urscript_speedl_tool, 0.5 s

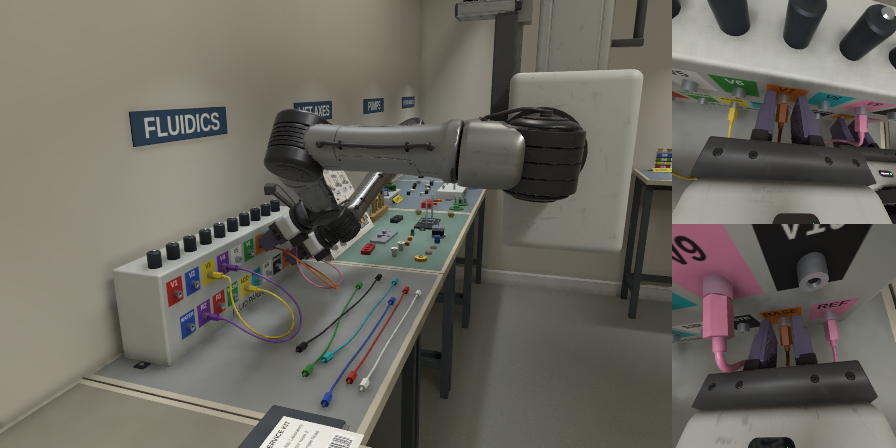R -123 425 1304, -77 57 29, 35 0 94, 22. L -172 344 1179, -77 57 29, 36 0 93, 22. Base. Camera 494, -1 25 97, 100 2 0

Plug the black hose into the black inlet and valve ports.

speedl(in_tool([0.031, -0.004, -0.170, -0.24, -0.01, 0.17]), a=5) # right
rq_move(195) # right
speedl(in_tool([-0.030, -0.096, -0.138, 0.22, -0.04, -0.15]), a=5) # left
rq_move(195) # left
set_base([0.000, 0.000, 0.000])
